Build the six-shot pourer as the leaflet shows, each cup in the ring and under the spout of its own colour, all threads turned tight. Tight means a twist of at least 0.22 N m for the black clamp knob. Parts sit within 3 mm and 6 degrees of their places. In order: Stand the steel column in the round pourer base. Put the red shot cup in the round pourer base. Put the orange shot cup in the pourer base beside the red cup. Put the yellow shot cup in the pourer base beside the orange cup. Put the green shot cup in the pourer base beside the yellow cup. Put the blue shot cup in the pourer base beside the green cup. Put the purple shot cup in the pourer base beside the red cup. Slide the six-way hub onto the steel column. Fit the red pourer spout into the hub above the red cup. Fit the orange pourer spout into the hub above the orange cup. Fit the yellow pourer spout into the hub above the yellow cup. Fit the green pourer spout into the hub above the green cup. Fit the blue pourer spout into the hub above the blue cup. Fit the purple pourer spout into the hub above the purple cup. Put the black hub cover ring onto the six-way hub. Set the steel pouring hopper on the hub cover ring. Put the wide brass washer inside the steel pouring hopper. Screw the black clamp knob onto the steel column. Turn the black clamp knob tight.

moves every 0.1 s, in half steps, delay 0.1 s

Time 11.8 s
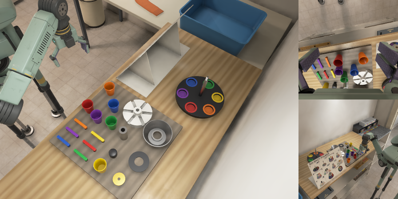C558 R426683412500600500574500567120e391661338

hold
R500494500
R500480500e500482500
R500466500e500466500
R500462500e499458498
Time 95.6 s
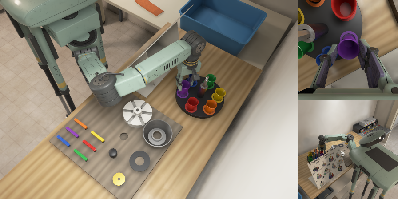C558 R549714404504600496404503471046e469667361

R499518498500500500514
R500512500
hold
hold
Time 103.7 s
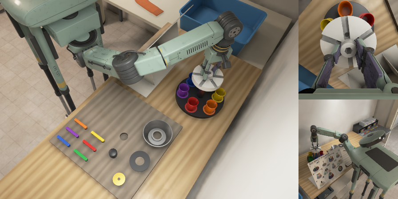C558 R570688401500600500404500473035e488657379

R501512502
R500510500
R500510500
R500510500
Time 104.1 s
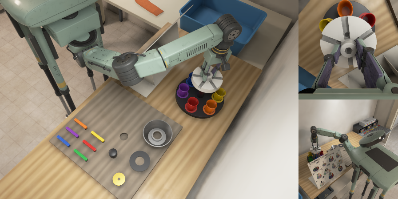C558 R570691401500600500404500473035e488658378

R500510500
R500510500
R498510501
R498510501
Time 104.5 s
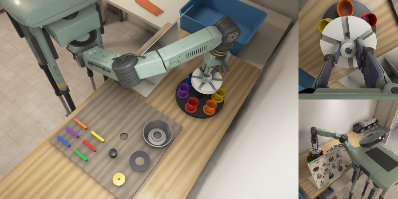C558 R570694401500600500404500473035e487659377

R500510500
R500510500
R500510500
R500510500
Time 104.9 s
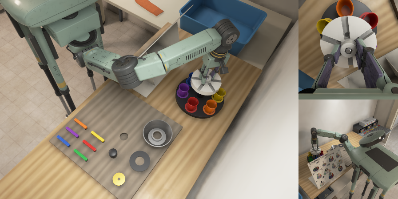C558 R570696401500600500404500473035e487660376

R500510500
R500510500
R500510500
R500510500
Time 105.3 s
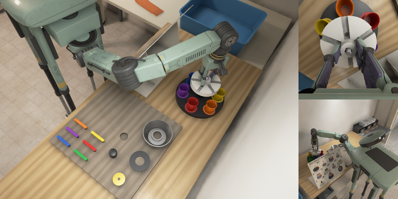C558 R570698401500600500404500473035e487661375

R500510500
R498510501
R498506501
hold
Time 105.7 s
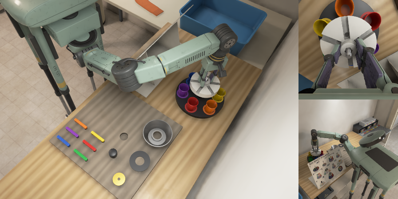C558 R570700401500600500404500473035e487662375

R500500500
hold
R500502500500500500519
hold
hold
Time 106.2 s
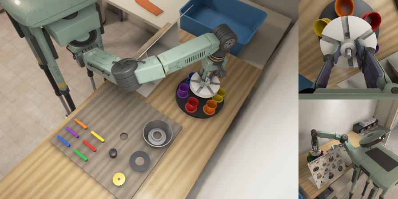C558 R570701401500600500404500473043e487662375

hold
hold
hold
R500498500
R500486500
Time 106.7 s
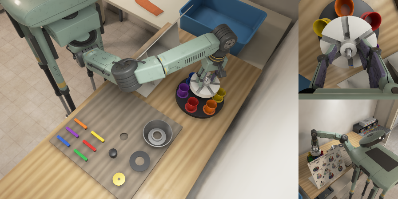C558 R570701401500600500404500473054e487662374

R500470500
R500442500500498500500
R495418498500494500476
R484400493500490500500
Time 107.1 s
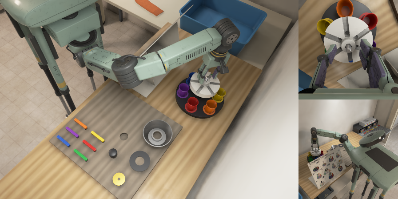C558 R570690401500600500404500471054e487657378

R472400483500488500500
R454422471500488500500
R436450459500488500500
R421488448500486500500e430500444
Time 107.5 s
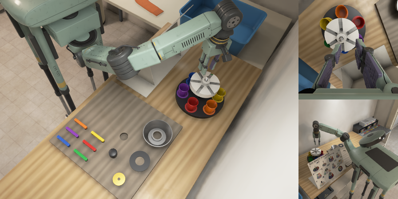C558 R561673395500600500407500463030e481650378

R411518445501486502500
R408536442501486502500
R408540442501486502500
R409542444501486502500
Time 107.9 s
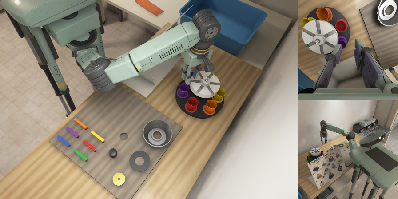C558 R542678384501600500412501453030e462654364

R408542442501486502500
R408542442501486502500
R408542442501486502500e409548461
R409542444501486502500e404534476
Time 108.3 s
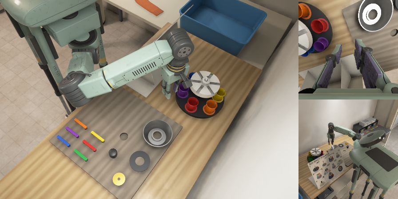C558 R523687372501600500417501445030e442662355

R408544442501486502500e394520489
R409540444501486502500e397520496
R409540444501486502500e397512507
R410542443501486502500e397514513
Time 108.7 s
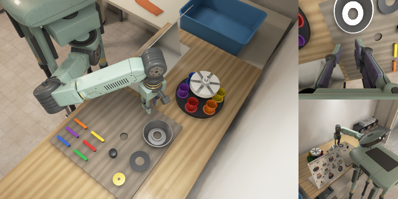C558 R504696360501600500423500436030e419667354

R409540444501488502500e399506523
R411540445501488502500e408516522
R409540444498486501500e409512530
R411540445500486500500e416512533
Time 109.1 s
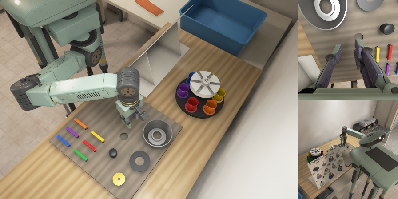C558 R485704349500600500429500429030e399670359

R409538444501486502500e423518533
R409538444501486502500e428508540
R414538446498486501500e434512539
R420536450498488501500
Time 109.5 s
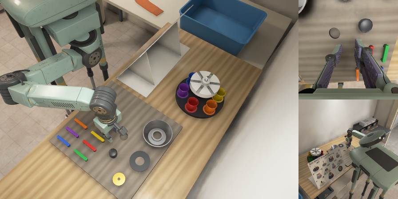C558 R464713336500600500438500422030e383672367

R434530460500492500500
R448524467500494500500e468504523
R460516475e477486524
R477508486e490482517
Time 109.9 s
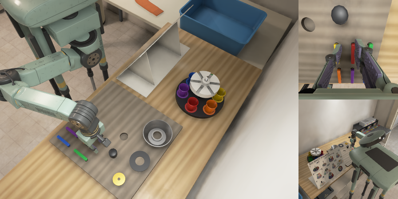C558 R454717330500600500441501419030e376674372

hold
hold
hold
R500510500
